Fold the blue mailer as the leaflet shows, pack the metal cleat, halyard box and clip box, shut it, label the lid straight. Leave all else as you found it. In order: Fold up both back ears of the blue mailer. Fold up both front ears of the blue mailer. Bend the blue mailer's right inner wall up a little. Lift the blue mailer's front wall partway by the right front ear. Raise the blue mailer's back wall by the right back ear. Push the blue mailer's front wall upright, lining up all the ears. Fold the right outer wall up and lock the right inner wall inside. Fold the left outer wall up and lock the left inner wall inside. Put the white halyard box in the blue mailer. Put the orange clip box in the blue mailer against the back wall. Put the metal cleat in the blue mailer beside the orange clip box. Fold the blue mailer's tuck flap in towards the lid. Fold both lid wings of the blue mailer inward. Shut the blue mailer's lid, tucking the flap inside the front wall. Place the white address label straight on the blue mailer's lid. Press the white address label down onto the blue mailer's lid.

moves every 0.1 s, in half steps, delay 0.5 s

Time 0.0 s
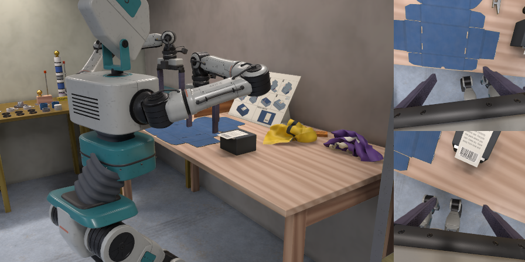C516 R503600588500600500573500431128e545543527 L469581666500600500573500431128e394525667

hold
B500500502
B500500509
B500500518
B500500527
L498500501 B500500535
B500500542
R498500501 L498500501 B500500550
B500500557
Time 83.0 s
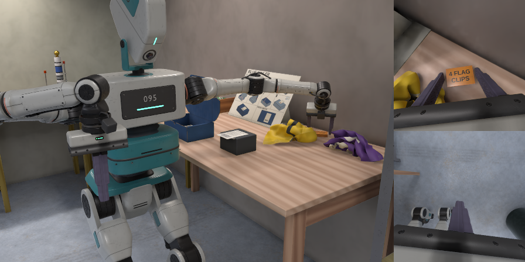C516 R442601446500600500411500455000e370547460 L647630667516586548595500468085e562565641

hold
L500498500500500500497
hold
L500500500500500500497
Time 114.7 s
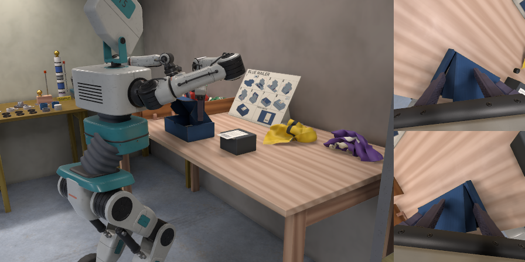C516 R503606669498594534489533406078e531538576 L481605704530594484589467470078e388551735

R507474487496498502500
R508432476496494502490
R490400471499484503460
R458398470497474504460
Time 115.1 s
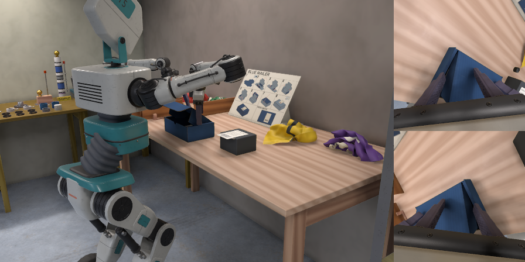C516 R502610668501592538491538408077e532539575 L480609703535592484587462470078e385554736

R394430477495466503460e485454519
R343470485493464504460e481440559
R353504502493466504469e484454580
R399526517494468505500e491478581
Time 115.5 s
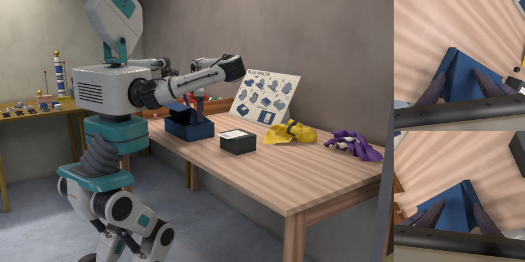C516 R502606666499593536492536407078e531538571 L480610703535592484587462470078e385554736

R451542518496480504500
R491550513 L501514502
R512552510 L501518502502500504500
R520548512 L501522502502502504500
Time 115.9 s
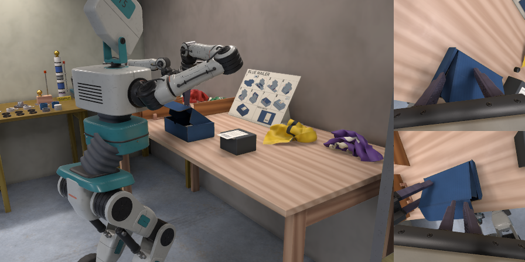C516 R481588660489594532513534407010e528529575 L480610703535592484587462470078e385554736

R528540515 L501528502
R534534519 L501532502
R536528522500500500500 L501538502501500506500
R534524523 L500542504503500510500
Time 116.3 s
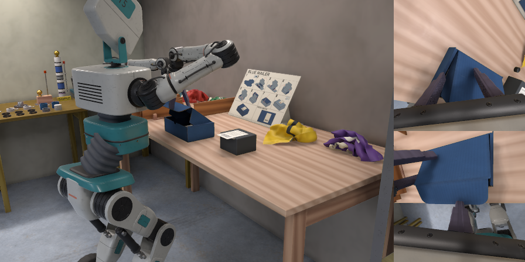C516 R468596663484595527527531409000e527528587 L480610703535592484587462470078e385554736

R521524514 L500544504507498519500
R504522504e499500503 L499546507511496526500
R496518500 L499542507512496528500
R491510496 L496538506514498527500
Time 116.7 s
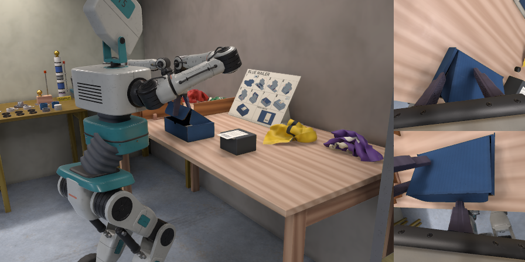C516 R473605666483595527526531409000e530533588 L480610702534593484587462469078e385554736

R489506496 L496534506513500525500
R490502494 L496530506511500521500
R490494485 L499528507510498520500
R495488476 L501530506511496521500
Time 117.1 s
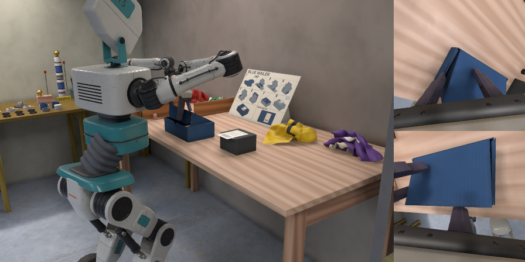C516 R476610668482595527527531409000e531536588 L480611703526596488591472470077e391552734

R509486478 L498530505512496523500
R526490485 L496528506511498521500
R547498505 L496526506508498516500
R558508522
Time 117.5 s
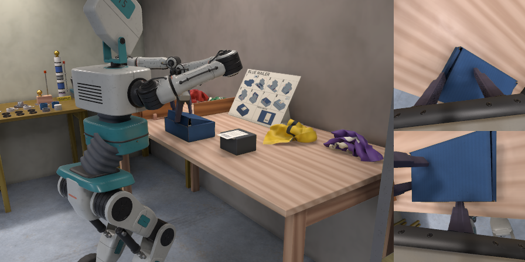C516 R474612666483595528526531409000e530536589 L480612703513599493594485468078e399549730

R542528521e504514500 L498518505505496509500
R519544511e504512507 L498516505
R506532504
hold
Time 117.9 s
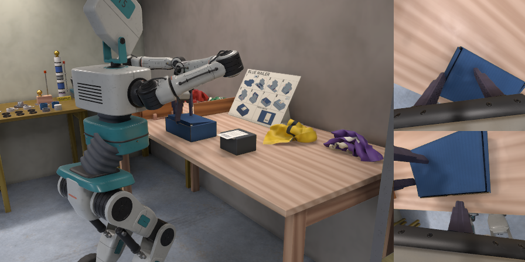C516 R476609662483595528526532409000e531536583 L480614703504600498594496468078e406548727

R504510503
hold
R504506503 L497508504
R504488500 L497486504
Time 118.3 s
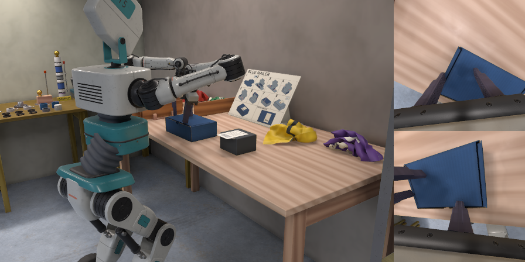C516 R484614665482595527526531409000e532540582 L480614703501600500595499468078e408548726

R509466500502502499523 L496456509498498501460
R526442503509516495500 L484428530496502502460
R547432505517532494500 L464422557495508503460
R567454509523546493500 L446446583490512503500
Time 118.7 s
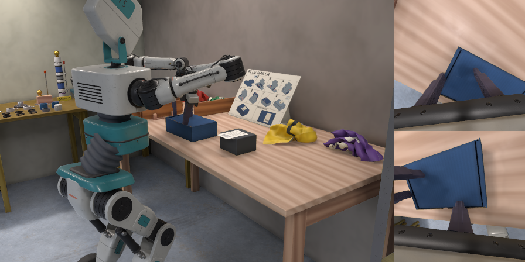C516 R484614665482594528526532409000e532540582 L480614703499600501595501468078e409548725

R581482513527556491500e493504443 L434472600488514506469
R588494514529560490500 L430484609488514506500
R588494514530560489500 L430484609488516506500
R589496511530560489500 L430484609489516505500e465492511
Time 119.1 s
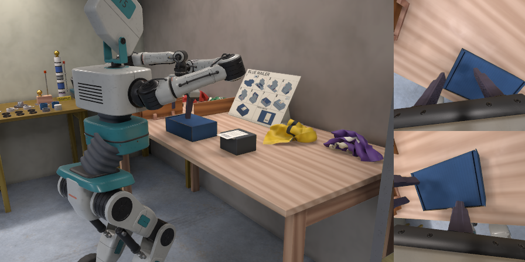C516 R488605666487593533519535408000e532538578 L477604708498600499594501467076e407544725

R585496509529558490500 L433486603489514505500e477482503
R567494504522546491500 L446486583491512505500e491488500
R545494504516530492500 L461492560495510503500e500496500
R523498502509516495500 L480496532
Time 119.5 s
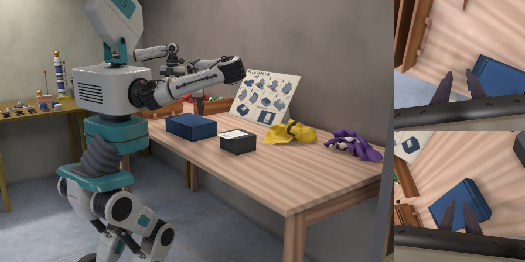C516 R506601668511585552485553417023e530539566 L463597730495599490590501457038e394544731

hold
hold
L500502500501500502500
L500502500
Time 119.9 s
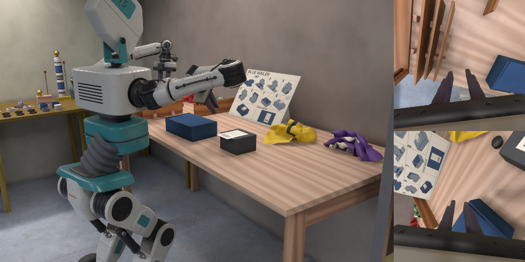C516 R521600670535573558463568437023e531542564 L450594748491598483586499449034e388542733

hold
B500500499
B497500491
B492500477
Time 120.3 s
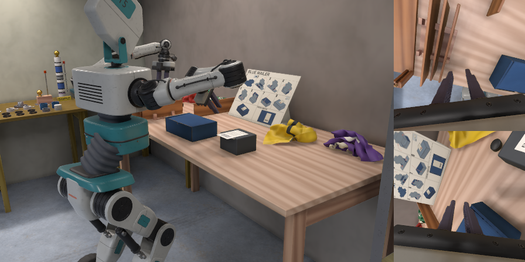C516 R524599670541570558460571443023e531543564 L448593752490598482585499447034e388542733

R501500497 L501498497 B486500461
L503498496 B481501447
R501500497 B477501438
B476502433
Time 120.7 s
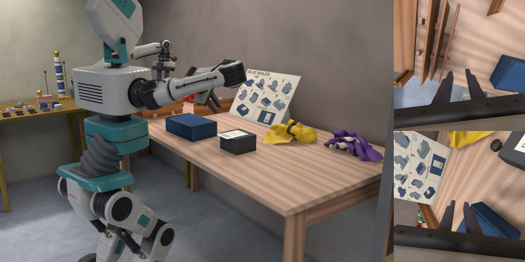C516 R524599670541570558460571443023e531543564 L448593752489598482585500447034e389542733

B476502433
R500500500 B478501437
B481501446
B485501458
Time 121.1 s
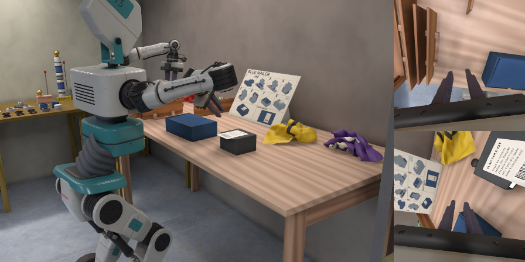C516 R526600648548570552452571448023e521543547 L462593740487598484577500436034e399542730

B490500473
R500500504 B496500489
L499500503
hold
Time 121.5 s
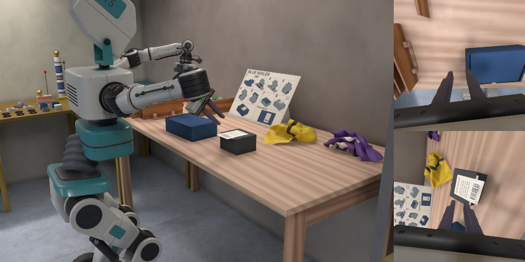C516 R523599616558570542443571459023e498543517 L479593719484598487563500422034e415542721

hold
hold
hold
hold
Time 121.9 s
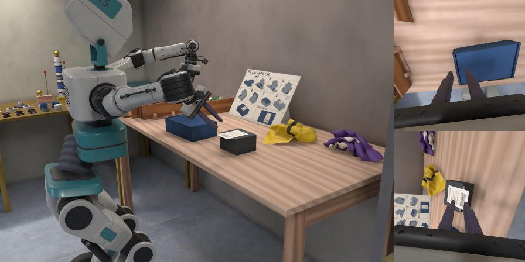C516 R521599605561570538441571463023e486543506 L483593711483598488557500418034e421542716

R502512504
R505526506
R511544512500498500500
R515556517
R520554517498498501500
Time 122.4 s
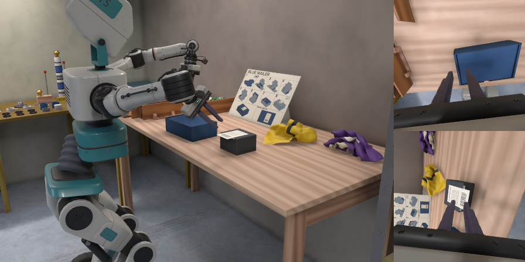C516 R521599606560570538440571463023e487543507 L483593712483598488558500418034e421542717

R522542518
R520528512
R513516509
R507498505
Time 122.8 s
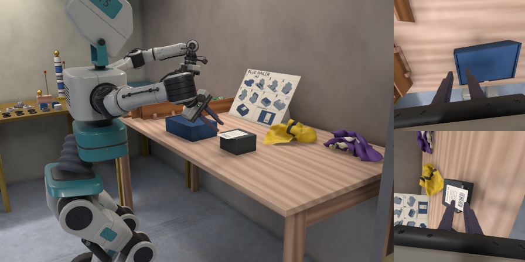C516 R522605608560570538441571462023e489545509 L483593712483598488558500418034e421542717

R504484503e497486499
R507476505
R515476508500500500477
R513486509502500499500
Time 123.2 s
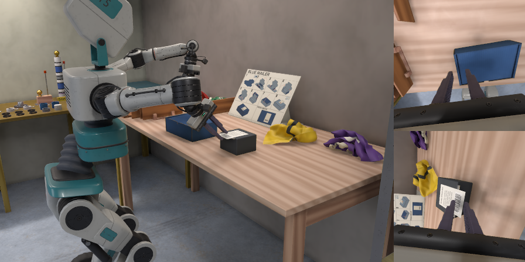C516 R527614611560571538441571461023e492548513 L483593712483598488558500418034e421542717

R509500504
hold
R503504501
R501490502
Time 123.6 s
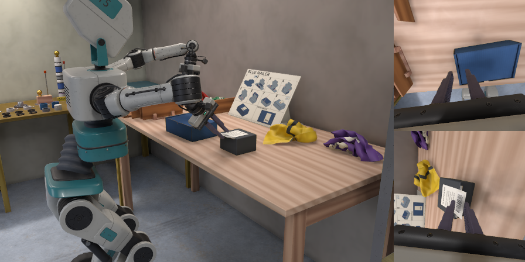C516 R528612612559571538441570461023e492546514 L483593712483598488558500418034e421542717

R504478503
R511456508
R518440513
R521446514
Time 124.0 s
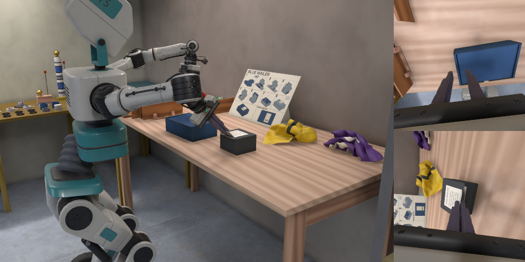C516 R529611613560571538441571462000e492546514 L483593712483598488558500418034e421542717

R517454512e496474509
R505450502
R492440497
R484440508
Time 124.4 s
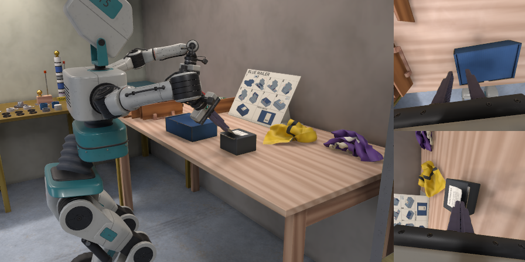C516 R530606614560571538441571462000e492544514 L483593712483598488558500418034e421542717

R480446528
R464450558500498500500
R448454584e509444585
R437472601500498500500e508444606
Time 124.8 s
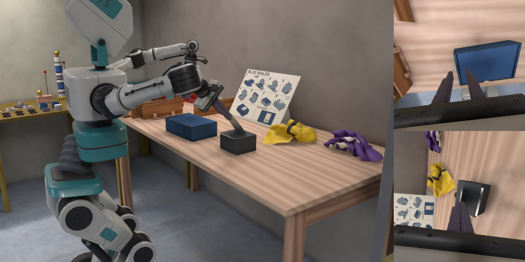C516 R534596616560571538441571462000e490538515 L483593712483598488558500418034e421542717

R433490608500496500500e506456614
R434500609e499468617
R434500609500496500500e491476619
R432504609e485484617
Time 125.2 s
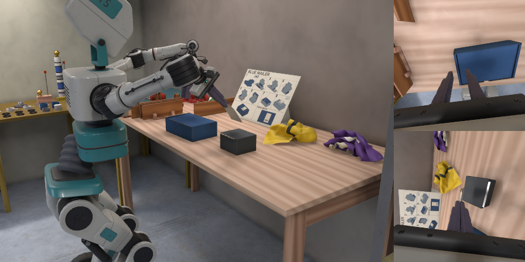C516 R528582622559571539441571461000e490532521 L483593712483598488558500418034e421542717

R433510608502496499500e478492616
R436530604e475506611
R442546594e475518605
R456550572e479522582
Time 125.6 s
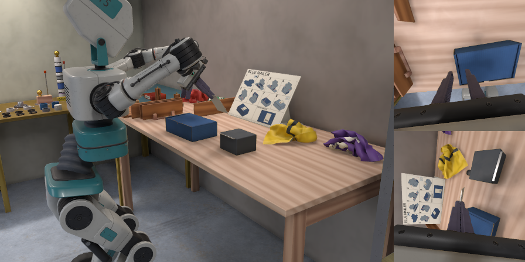C516 R514578645559571539442571460000e491521546 L483593712483598488558500418034e421542717

R469540549e485518555
R486522525
R497508508500498500500
hold
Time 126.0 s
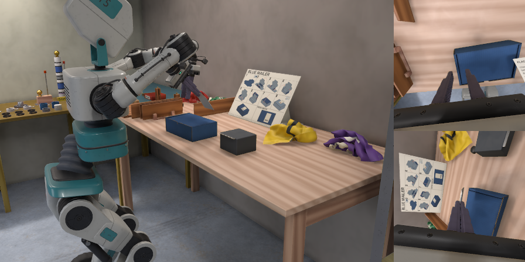C516 R500581669558571540442571459000e486520572 L483593712483598488558500418034e421542717

hold
R500518500 L506504495
R501536502 L513512487
R494538496 L526524476
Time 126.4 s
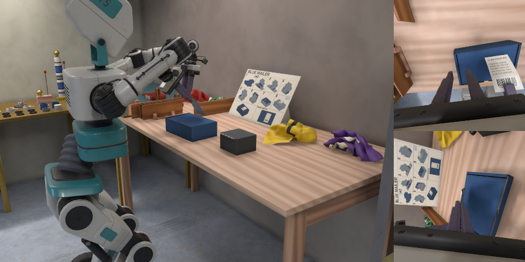C516 R492589680558571541443571459000e482523586 L483593712483598488558500418034e421542717

R486530489 L537532466500498500500
R481528485 L542536459
R480530488 L543536456
R483532488 L541536452
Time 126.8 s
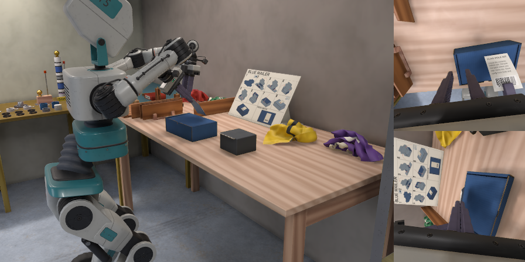C516 R492590680558571541443571459000e483524586 L483593712483598488558500418034e421542717

R486532489 L538532447
R489534492 L531526442
R493534495 L523522444
R494530496 L515516459
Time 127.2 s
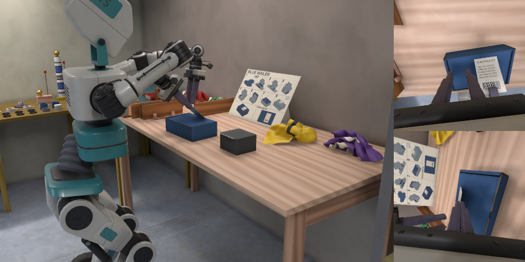C516 R490599679558571541443571458000e483527588 L491600705483598488558500419034e428545712

R496522497 L510512475
R500512500 L505518488
R500504500 L501528497
L500528500
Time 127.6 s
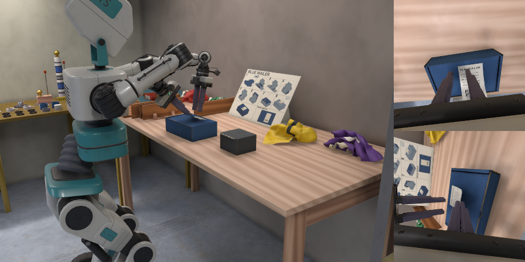C516 R487606676558571541443571459000e484529590 L499607693483598488558500419034e436548703

R500500500500500500513 L500520500
L500512500
hold
hold
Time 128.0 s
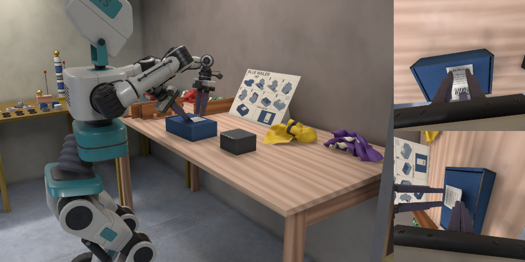C516 R486611676558571541443571458000e484532591 L501611687483598488558500419034e438550701

hold
hold
hold
hold
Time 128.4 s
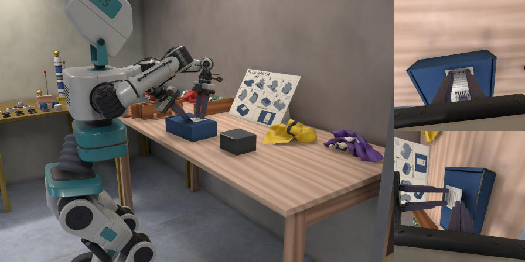C516 R486611676558570541443571459000e484532591 L501614687483598488558500419034e438552701

R499496498
R485484488
R472472476501500502540 L500508500
R489478465500500500540e503474474 L497496499
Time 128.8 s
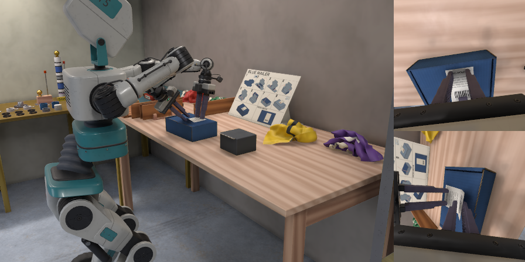C516 R486611676558571541443571458013e484532591 L501614687483598488558500419034e438552701

R518488455498500501540e512480458 L493482495
R540488437496500504540e528482427 L471480479
R555480423494500510532 L453492465
R567470424485500519500 L461516471
